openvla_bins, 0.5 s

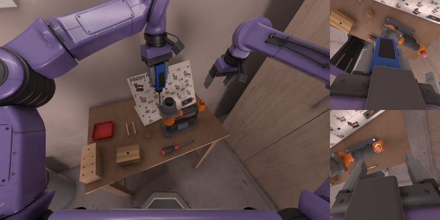R 228 -118 513, -5 44 90, 98 -14 13, 84. L -25 -124 451, 2 67 74, 81 -45 38, 46. Base. Head 0 49. Camera 623, 0 -66 -76

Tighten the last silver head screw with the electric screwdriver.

128 128 128 128 128 128 228 129 133 133 128 128 128 99 128 128 128 128 128
